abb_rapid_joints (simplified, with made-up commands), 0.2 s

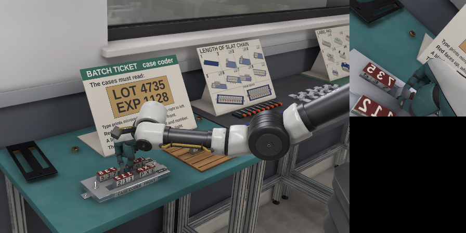R joints 45 9 42 -19 -58 45, 647 -388 35, 1 0 -100, 72 -69 1, 6, tips 16 31 124, 16 60 125, 7 45 63, -10 43 56, -22 42 51. Torso joints 447. Base. Camera 427 636 637, 7 -92 -38, -99 -9 5
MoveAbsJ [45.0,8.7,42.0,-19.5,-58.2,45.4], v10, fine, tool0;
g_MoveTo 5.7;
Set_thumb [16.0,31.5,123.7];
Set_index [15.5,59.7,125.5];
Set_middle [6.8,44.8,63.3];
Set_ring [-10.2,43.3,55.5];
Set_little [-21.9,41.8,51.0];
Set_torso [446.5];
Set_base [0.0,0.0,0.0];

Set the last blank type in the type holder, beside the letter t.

MoveAbsJ [44.9,8.9,41.8,-19.2,-57.9,45.3], v20, fine, tool0;
g_MoveTo 0.0;
Set_thumb [17.6,49.9,117.6];
Set_index [18.5,40.6,118.2];
Set_middle [6.8,44.8,63.1];
Set_ring [-10.5,42.8,55.7];
Set_little [-21.3,41.3,51.4];
